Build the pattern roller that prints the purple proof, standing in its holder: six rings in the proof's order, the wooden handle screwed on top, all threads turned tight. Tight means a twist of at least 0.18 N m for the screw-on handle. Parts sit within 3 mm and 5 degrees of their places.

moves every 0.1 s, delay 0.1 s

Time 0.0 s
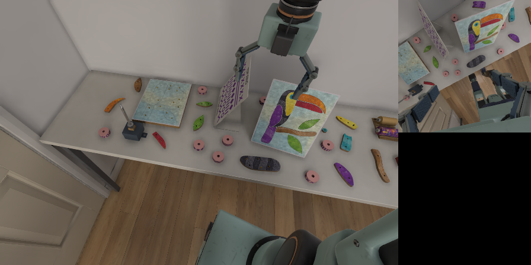C557 R544592344500600500590500457138e548500259

hold
B500502500
B501508500
B501516500
B502524500
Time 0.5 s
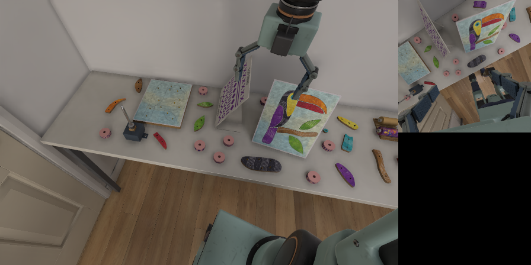C557 R544592344500600500590500457138e549500259

B502529500
B503531500
B503530500
B503528500
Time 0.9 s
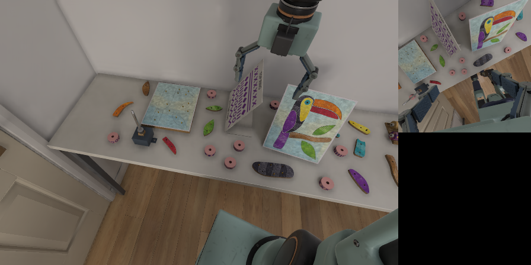C557 R544592344500600500590500457138e550499259

B502523500
B501516500
B500508500
hold
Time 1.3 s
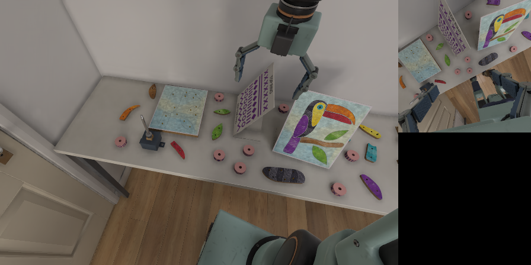C557 R544592344500600500590500457138e549499259

hold
hold
hold
R500501500500500500460
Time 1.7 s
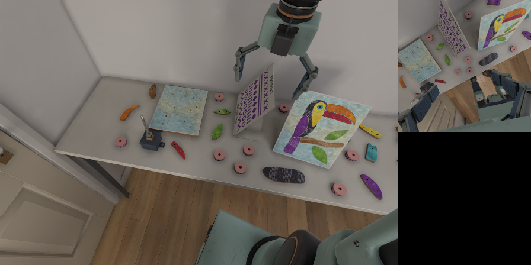C557 R544592344500600500590500457138e548500260

R500506498500499500460
R499514496500498500460
R498527492500497500460
R498537489500496500460
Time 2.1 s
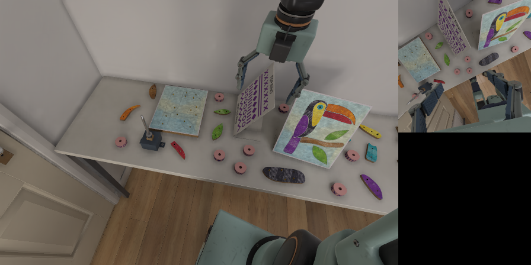C557 R544597343500600500591500459112e548500260

R498543488500495500465
R497547486500495500500
R497548486501495500500
R497549486501495500500
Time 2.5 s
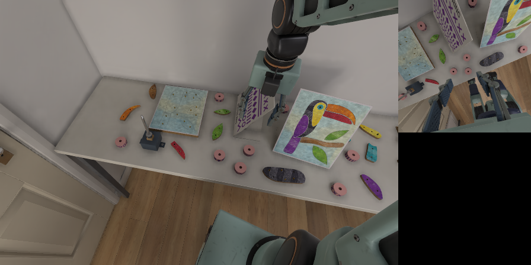C557 R543616337500600499594500465070e550500262

R497548487500495500500
R497548487500495500500
R498548487500495500500
R498548487500495500500
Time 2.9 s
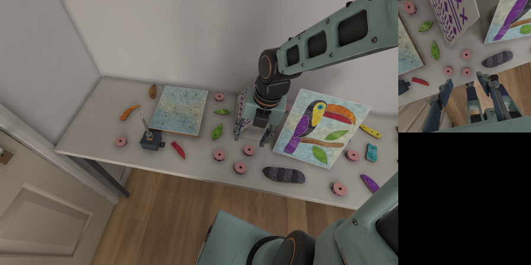C557 R542635332500600500596500472070e554503271

R497549488501495500500
R497547489501495500500
R498541490500495500500
R499534493500495500500
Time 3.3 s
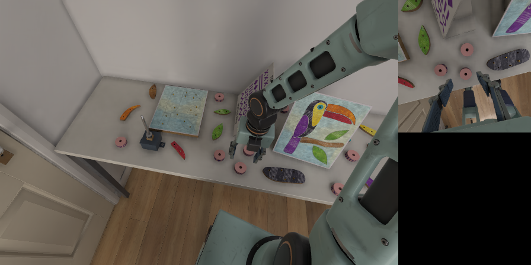C557 R541657327500600500598500480070e557510287

R499524496500496500500
R500515498501498500500
R500508500501499500500
R500502500
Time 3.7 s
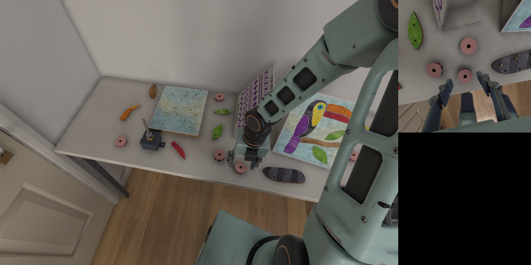C557 R540669325500600500599500485070e555516296

hold
hold
R501506500500500500488
R501513500
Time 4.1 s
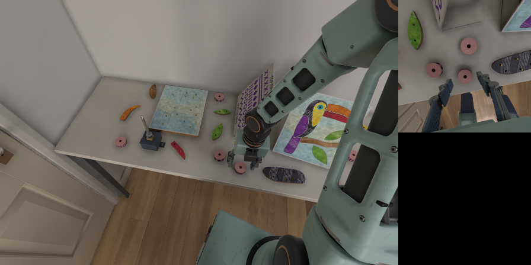C557 R540669325500600500599500486070e554516297

R501515501
R500514500
R500508500
hold
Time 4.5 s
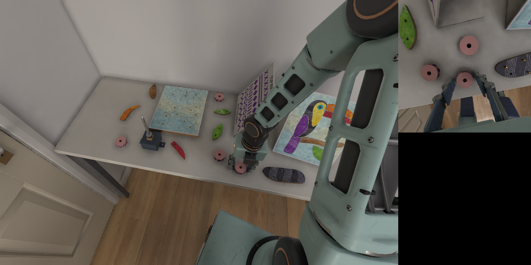C557 R541675325500600500599500486058e552520302

R500500500
R500500499500500500481
hold
R500500500
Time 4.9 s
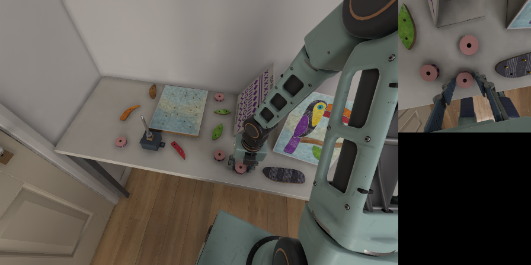C557 R541675325500600500599500486057e551521303

hold
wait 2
R500499500
R499493501
R496486502
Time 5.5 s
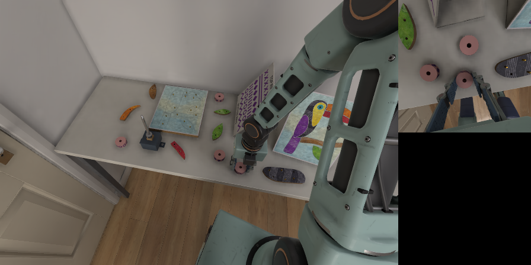C557 R541675325500600500599500486044e551521302

R487478505e506488484
R477472508e503487482
R469470512
R464470515
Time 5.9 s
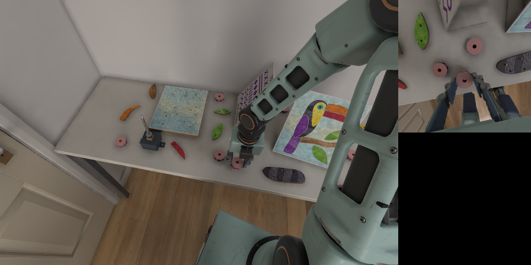C557 R535666327500600500599500486044e553516296

R461471516
R461473515
R461473515
R460474516
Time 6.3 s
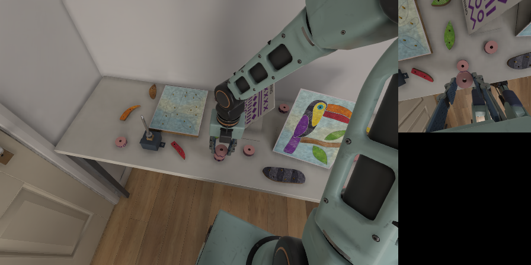C557 R519653334500600500599500486044e548512291

R459474517
R460475516
R459475516
R459476516e488506509
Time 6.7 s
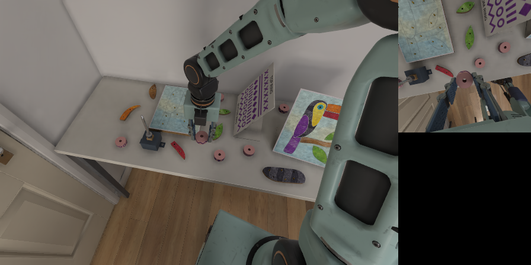C557 R503643340500600500599500486044e542512291

R459477517
R459477517
R458477516
R459479516
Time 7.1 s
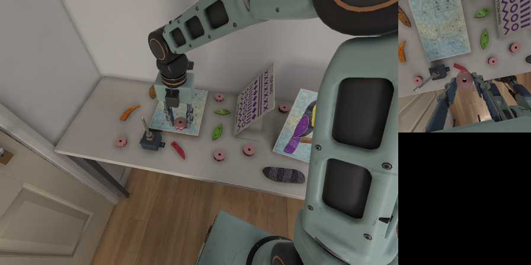C557 R483631348500600500599500485044e536515295

R464484515
R471489512
R480495508
R487500505
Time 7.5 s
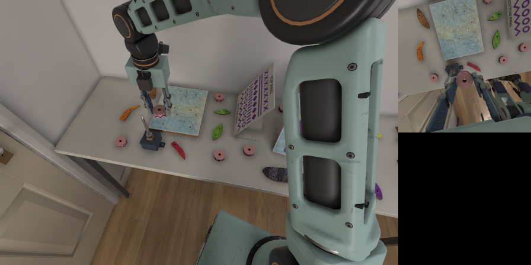C557 R467624354500600500599500486044e527520300

R493502503
hold
R500500500
hold
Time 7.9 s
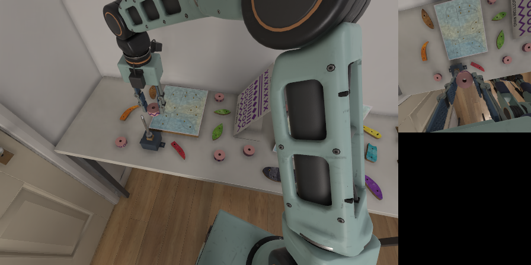C557 R464624356500600500599500485044e525522302

R499500500
R494500499
R488500498
R482500497
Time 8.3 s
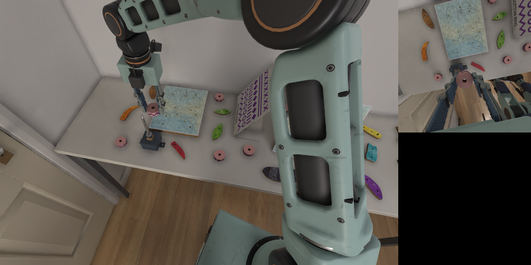C557 R463624356500600500599500486044e525522302

R480501497
R481502498
R484504498
R490507499
